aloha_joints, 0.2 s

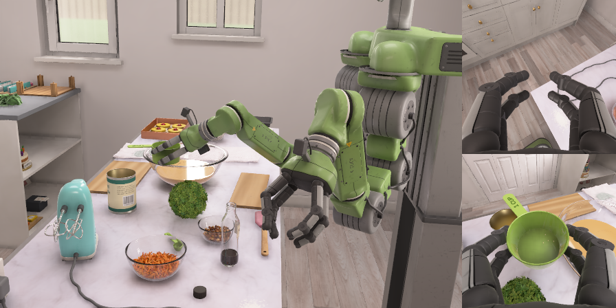R joints -32 2 57 69 107 101 -83, 649 -40 1080, 80 -29 -53, -33 -94 1, 78, tips 19 -49 147, 18 45 147, -18 44 147, -18 -47 146. L joints 60 -24 82 95 127 139 -143, 305 580 1154, 36 61 -71, 86 -50 0, 31, tips 18 24 147, 18 -23 147, -18 -24 147, -18 23 147. Torso joints 702. Base. Camera 328 1319 1519, 9 -95 -30, -99 -10 3
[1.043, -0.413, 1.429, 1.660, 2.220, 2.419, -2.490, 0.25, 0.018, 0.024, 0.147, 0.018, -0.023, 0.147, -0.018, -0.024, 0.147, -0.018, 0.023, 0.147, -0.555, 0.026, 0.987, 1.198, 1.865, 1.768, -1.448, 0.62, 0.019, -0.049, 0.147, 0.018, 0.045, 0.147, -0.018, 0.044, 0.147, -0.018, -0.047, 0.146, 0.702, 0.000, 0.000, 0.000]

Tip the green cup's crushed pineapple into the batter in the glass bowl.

[1.043, -0.413, 1.429, 1.659, 2.220, 2.420, -2.490, 0.24, 0.018, 0.024, 0.147, 0.018, -0.023, 0.147, -0.018, -0.024, 0.147, -0.018, 0.024, 0.147, -0.629, 0.203, 0.894, 1.048, 1.849, 1.731, -1.349, 0.50, 0.019, -0.040, 0.146, 0.018, 0.027, 0.145, -0.018, 0.027, 0.145, -0.018, -0.028, 0.144, 0.702, 0.000, 0.000, 0.000]
